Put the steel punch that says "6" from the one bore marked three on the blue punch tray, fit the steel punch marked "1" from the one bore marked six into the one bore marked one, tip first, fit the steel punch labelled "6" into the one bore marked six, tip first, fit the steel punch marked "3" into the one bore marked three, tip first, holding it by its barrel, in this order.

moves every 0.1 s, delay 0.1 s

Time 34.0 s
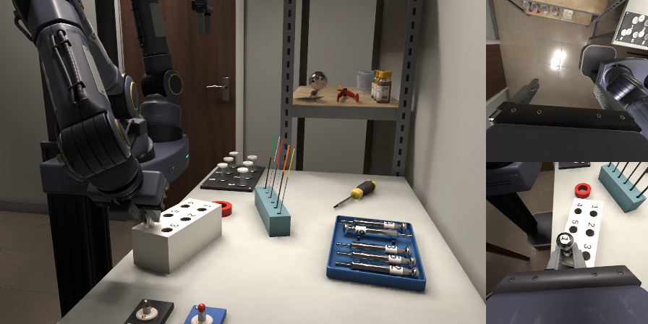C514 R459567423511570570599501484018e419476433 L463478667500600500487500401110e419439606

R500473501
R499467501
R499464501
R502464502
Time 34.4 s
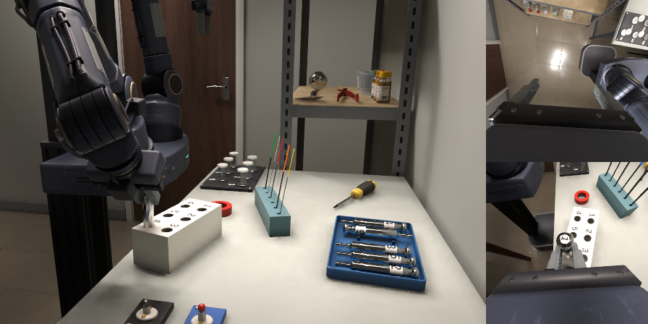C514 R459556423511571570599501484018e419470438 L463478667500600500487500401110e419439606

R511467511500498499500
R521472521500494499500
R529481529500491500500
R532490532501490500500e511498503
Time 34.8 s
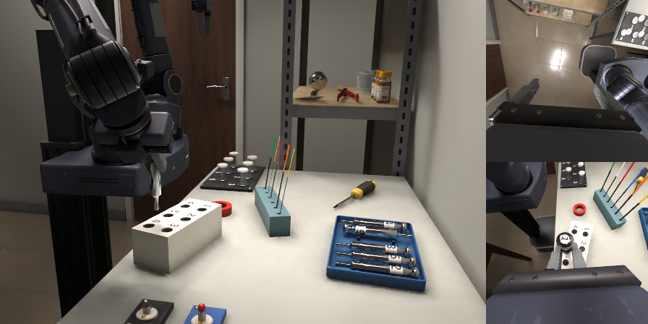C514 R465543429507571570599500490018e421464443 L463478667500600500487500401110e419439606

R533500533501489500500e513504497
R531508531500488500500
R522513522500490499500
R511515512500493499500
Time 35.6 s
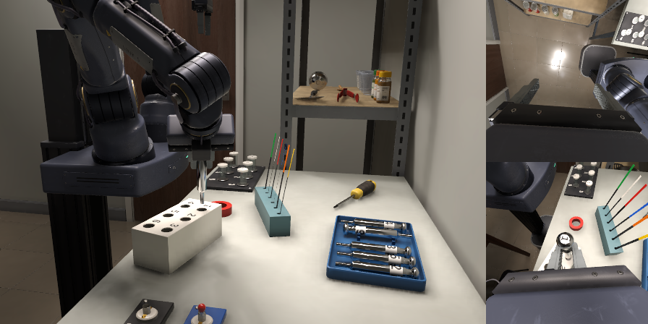C514 R480549443492570571599500511018e429468440 L463478667500600500487500401110e419439606

hold
R499500500
R499502500500499500500
R498504500
R498505501
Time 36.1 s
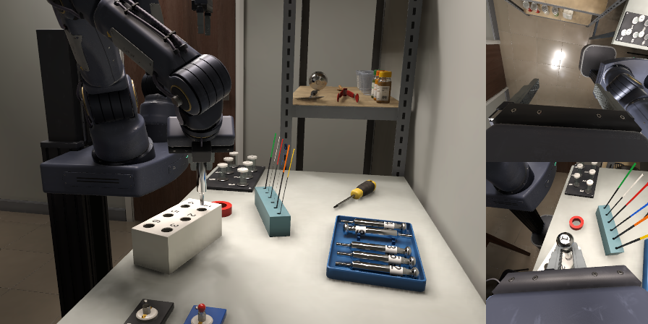C514 R480550443492570571599500512018e429469439 L463478667500600500487500401110e419439606

R498505501
R499504500
R499504500
R499504501
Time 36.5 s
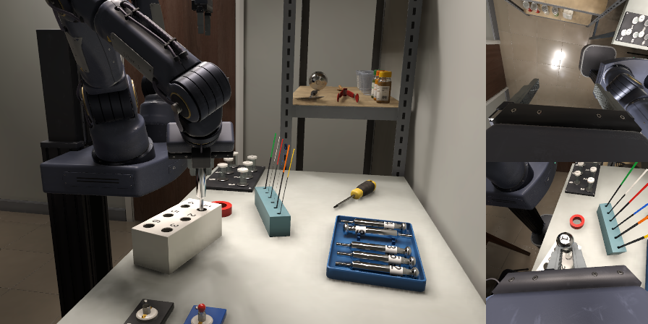C514 R480553443492570571599500512018e429470438 L463478667500600500487500401110e419439606

R499503501
hold
hold
hold
R500503501
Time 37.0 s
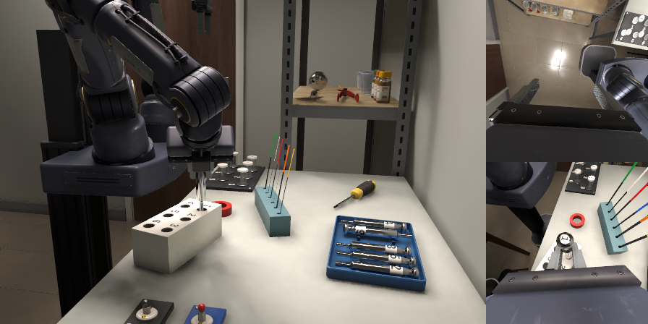C514 R480554443492570570599500512018e429471438 L463478667500600500487500401110e419439606

R500510501501500501500
R499514501
R499514501
R499515501
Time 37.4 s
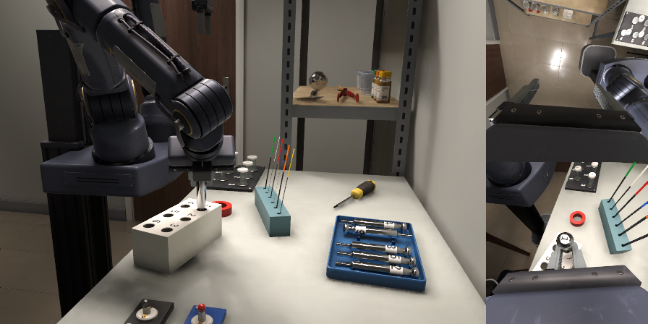C514 R480559443491570571599501512018e431474436 L463478667500600500487500401110e419439606

R499516500
R499516500
R499513500
R499510500
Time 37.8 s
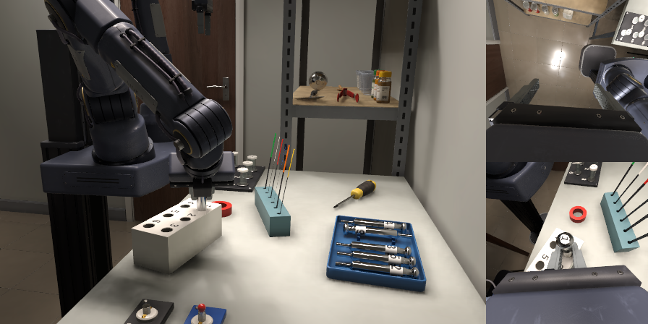C514 R480566443491570571599501512018e432478434 L463478667500600500487500401110e419439606

R499507500
R499503500
hold
hold
R499501500
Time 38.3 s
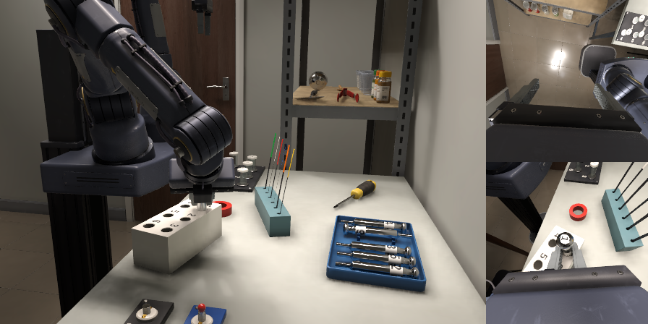C514 R480568443491570571599500512018e432479433 L463478667500600500487500401110e419439606

R499500500499500500510
R499500500499500500505
hold
hold
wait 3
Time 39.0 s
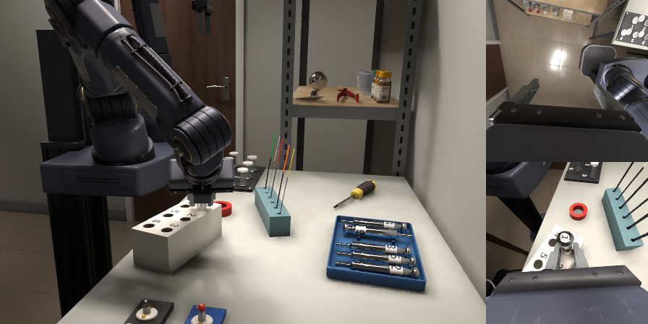C514 R480568443491570571599501512023e432478433 L463478667500600500487500401110e419439606

hold
R500493495
R502487488500499499500
R505483484497497497500
R508484484494493495500
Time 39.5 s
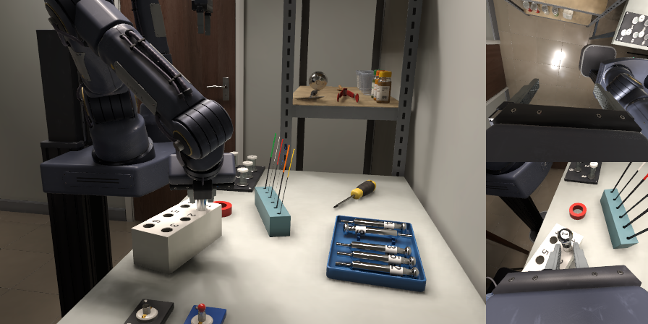C514 R481564438491571570599499514023e432478434 L463478667500600500487500401110e419439606

R516487489492490493500
R525492494490489491500
R532496498489488490500
R536498501489487490500
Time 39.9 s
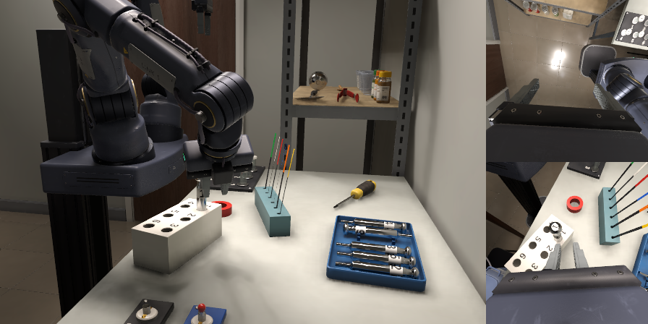C514 R491560435490581557595490530023e436476436 L463478667500600500487500401110e419439606

R538499503489487491500
R540500504488488490500
R541501505488488490500
R542501506489488490500
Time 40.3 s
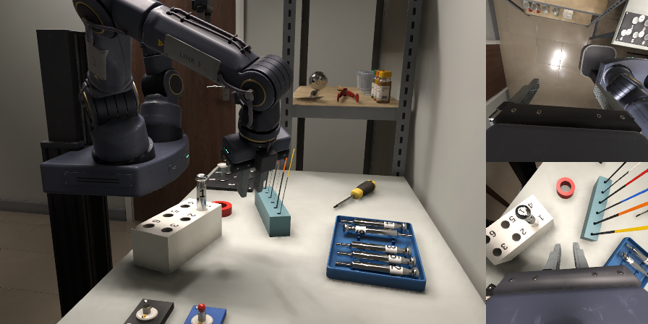C514 R508560436493591541586485549023e445476438 L463478667500600500487500401110e419439606

R543503507489488490500
R543504507489488490500
R543504508489488490500
R542504508489487490500
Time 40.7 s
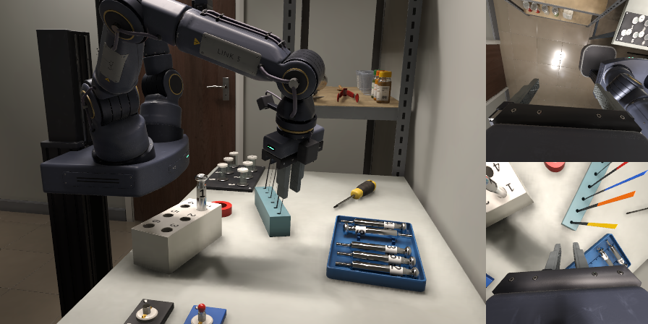C514 R527562438500597526573483566023e455479441 L463478667500600500487500401110e419439606

R543505508488487490500
R542506508488488490500
R541507508489488490500
R539508508489488490500
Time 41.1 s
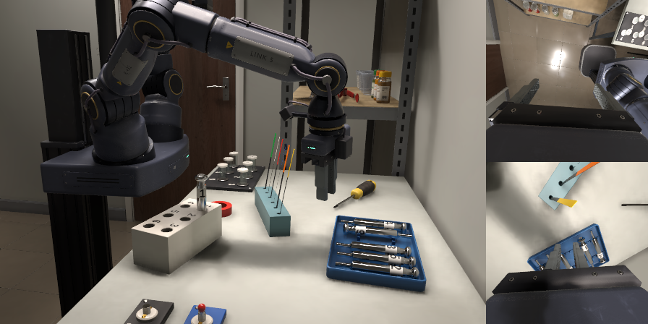C514 R545565442510599510557486581023e465483445 L463478667500600500487500401110e419439606

R538509508489488490500
R536510507489488489500
R531512506489487489500
R526513505489488490500
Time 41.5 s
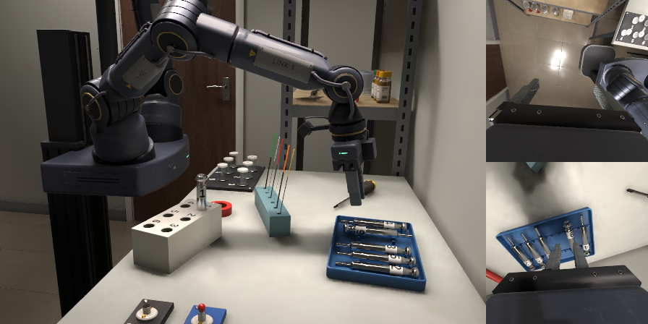C514 R561569444524597497539493592023e473486449 L463478667500600500487500401110e419439606

R516512503491491492500
R508509501494494495500
R502505500497496497500
hold
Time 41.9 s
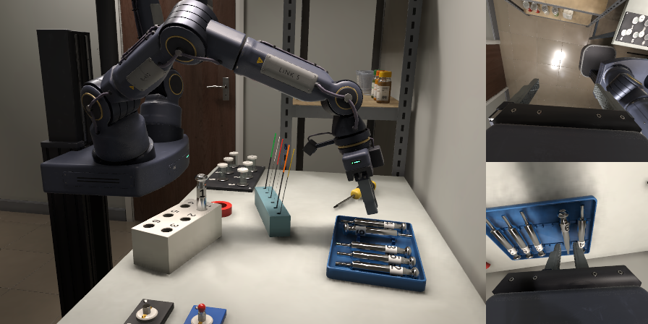C514 R566574445532594491528499596023e475488451 L463478667500600500487500401110e419439606

hold
R499500500
R499500500
hold
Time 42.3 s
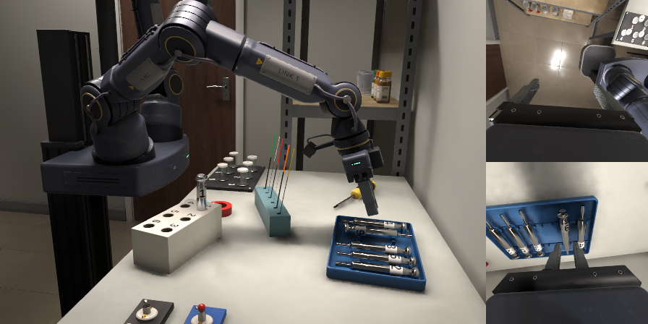C514 R566574445533594491528499596023e475488450 L463478667500600500487500401110e419439606

hold
hold
hold
R498499500
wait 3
R498507500499500500500
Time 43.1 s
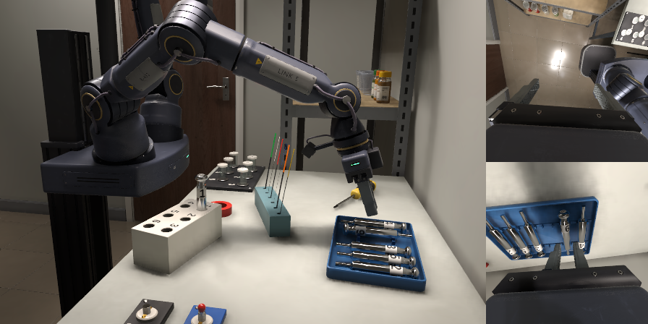C514 R566574445533594491528499596023e474488450 L463478667500600500487500401110e419439606

R497516500
R497521500
R498520499
R499517500
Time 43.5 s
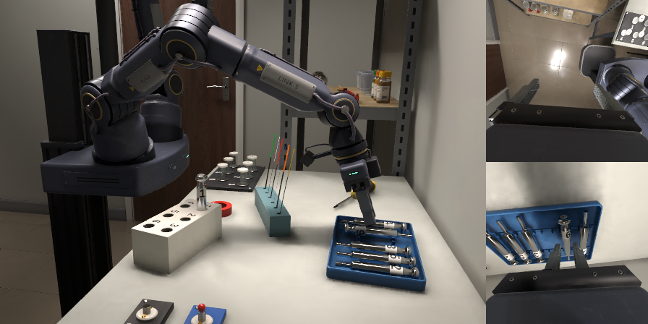C514 R565581445532594490528500596023e476491450 L463478667500600500487500401110e419439606

R499513501
R499508500
R499505500
hold
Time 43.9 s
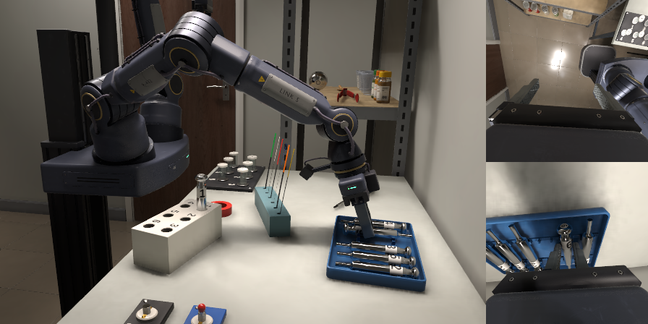C514 R565586445532594490528500596023e477493450 L463478667500600500487500401110e419439606

hold
R499499500499501499477
hold
R499499501500500500500
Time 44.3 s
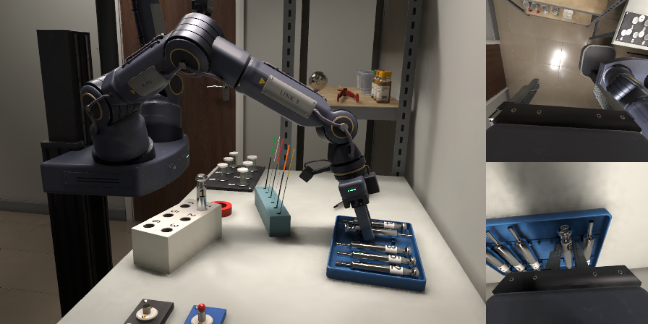C514 R565587445533594489529501596023e477493450 L463478667500600500487500401110e419439606

hold
hold
hold
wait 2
R500490500
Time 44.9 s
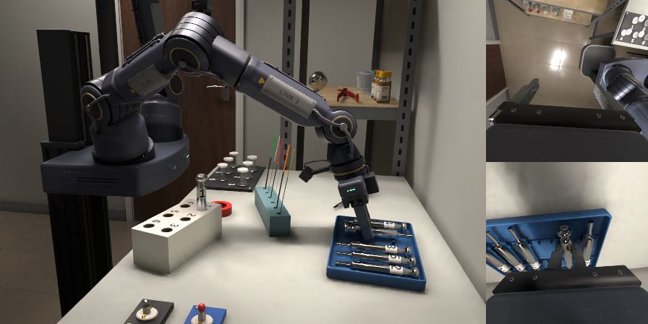C514 R565587445533594490529501596018e477493450 L463478667500600500487500401110e419439606

R499480500501501500500
R498467501505504501500
R494461501510508503500
R490458500513511504500
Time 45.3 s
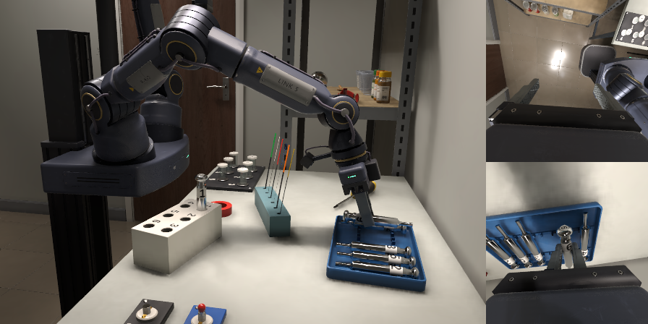C514 R564575445530595495534494594018e474489449 L463478667500600500487500401110e419439606

R486460499514512504500
R481463498514513504500
R477465497514513505500
R473467495514513505500e478490489
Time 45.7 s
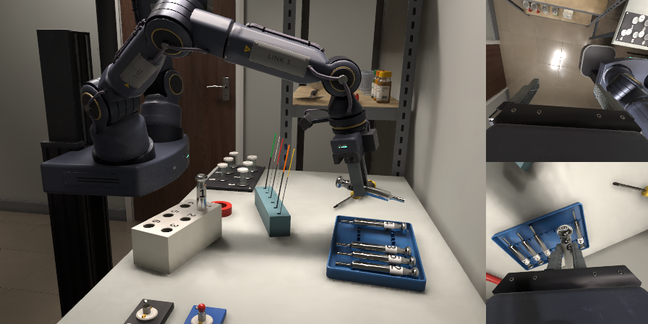C514 R557560444525596509552479583018e467483447 L463478667500600500487500401110e419439606

R471469495514512504500
R467472494515512504500
R465475494515512505500
R463477493514513505500
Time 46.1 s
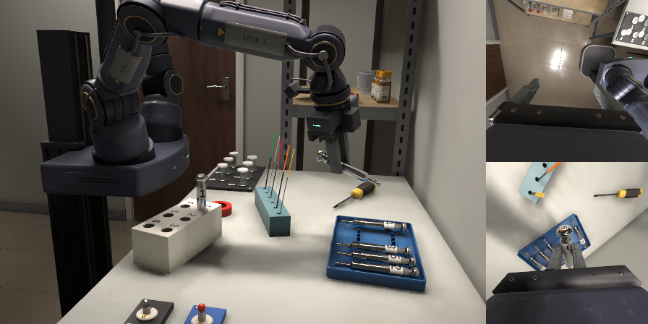C514 R544548442522594526567467566018e456478442 L463478667500600500487500401110e419439606

R462479493514513505500
R461481492514512505500
R460483492515512505500
R458485492515513505500
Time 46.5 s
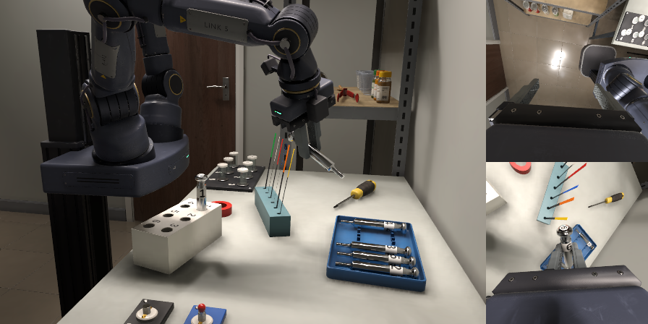C514 R528540439522589541580460545018e442473440 L463478667500600500487500401110e419439606

R457487491514513504500
R457488491514512504500
R458490491514512505500
R458492491515512505500
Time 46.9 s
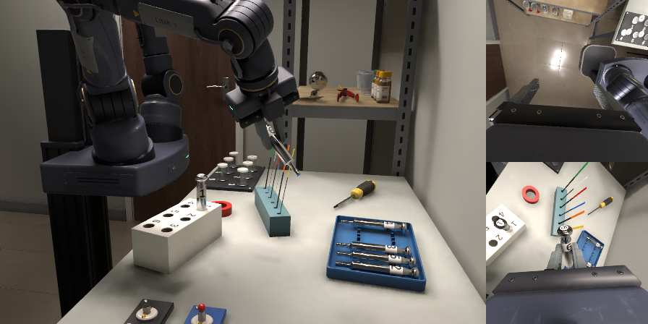C514 R510536435525580554589458521018e429468440 L463478667500600500487500401110e419439606

R458494491515512505500
R458495491514512505500
R459496490514512504500
R459499491514512504500
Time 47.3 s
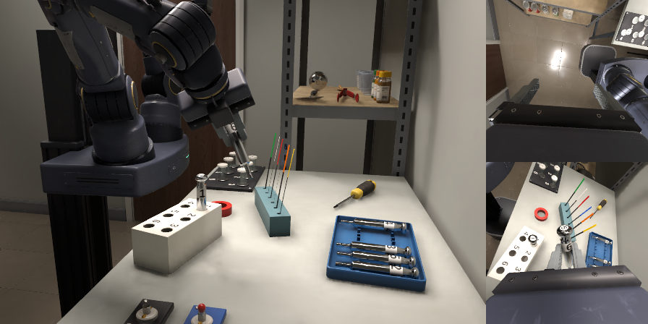C514 R493534431531570565592462496018e419466442 L463478667500600500487500401110e419439606

R459501491515513505500
R462502492514512505500
R464504491514512505500
R465507491514512504500
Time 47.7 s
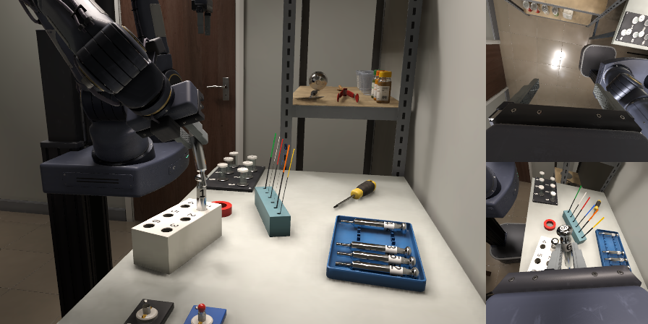C514 R477535427540557572592472471018e412466442 L463478667500600500487500401110e419439606

R467509492514512504500
R470511493514512505500
R475513494514512505500
R479518495514512504500
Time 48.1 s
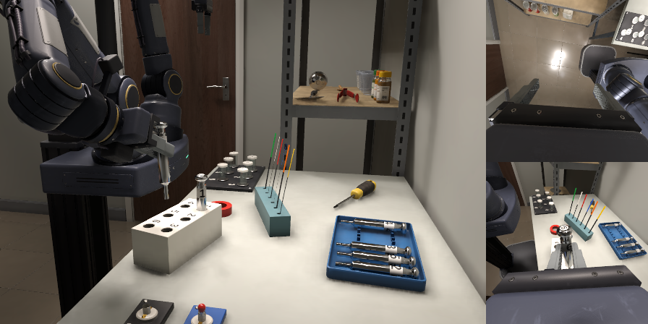C514 R464540424550545574586486450018e406470439 L463478667500600500487500401110e419439606

R484520496514511504500
R490517498511509503500
R496512499507507502500
R499506501504504502500
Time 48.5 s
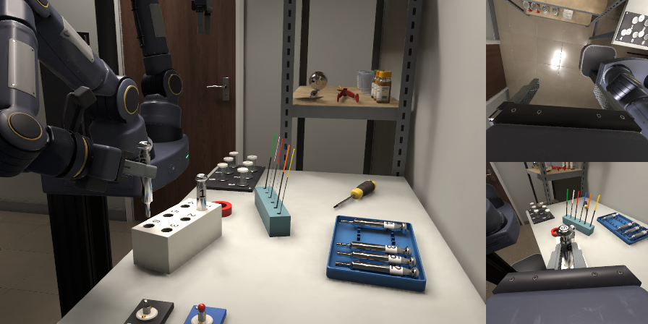C514 R459548422559535573578499438018e402477435 L463478667500600500487500401110e419439606

R500502501
hold
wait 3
R500499501
hold
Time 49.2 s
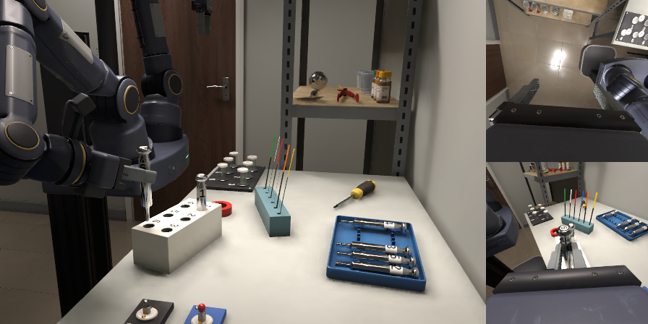C514 R460549422559535573578501437018e402477435 L463478667500600500487500401110e419439606

hold
R500500502
R500502502500500499500
R500504503
R500504502
R500505502
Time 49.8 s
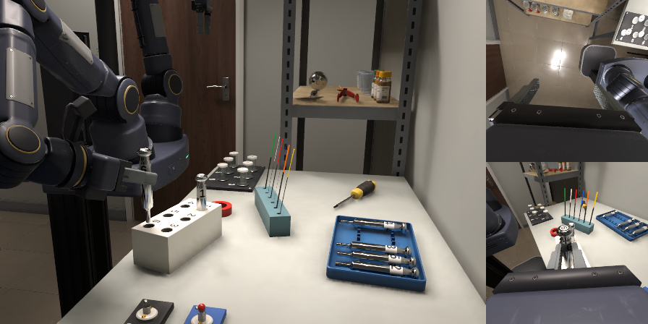C514 R460550423559534573578500437018e402478434 L463478667500600500487500401110e419439606

R500505501
R500505501
R500503501
hold
